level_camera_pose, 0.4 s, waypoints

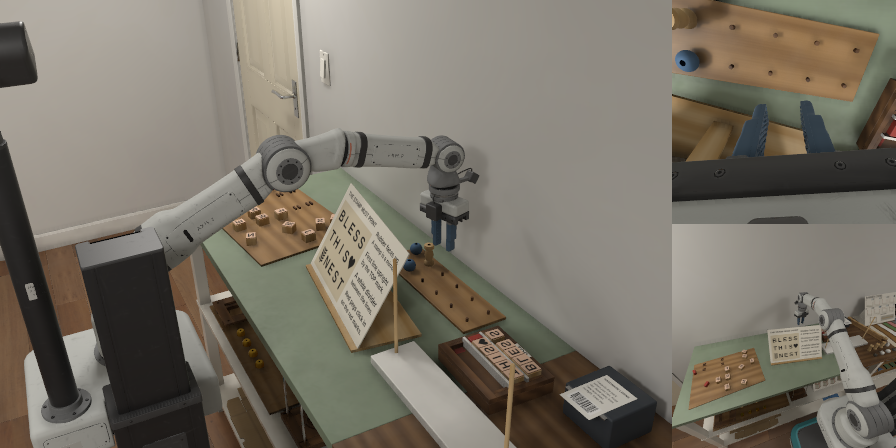R 211 814 1448, 1 100 0, 64 -1 -77, 31. Base. Camera 978, -2 46 89, 100 5 0
R553703612501600500564499423031 B500500500

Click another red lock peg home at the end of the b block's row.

B601501507
